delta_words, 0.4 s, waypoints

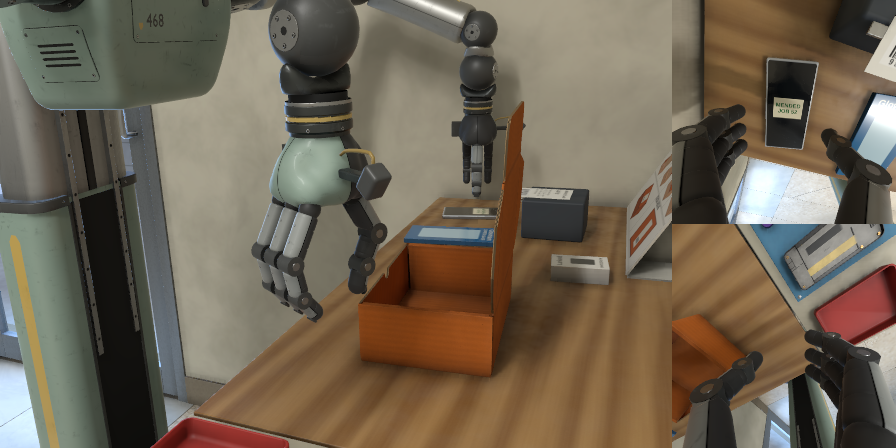R -18 222 558, 0 100 0, -81 0 -58, 48, tips 0 -34 145, 23 32 147, 0 32 147, -23 32 147. L 287 303 1322, 1 100 3, -22 3 -97, 87, tips 0 53 145, 23 -51 147, 0 -52 147, -23 -52 147. Base. Camera 1135, -1 28 96, 100 5 0

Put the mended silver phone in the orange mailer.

R up 1 open 1t500500500i500500500m500500500r500499500 L right 3 down 60 near 3 open 1t500500500i500499500m500500500r500500500 B500500500
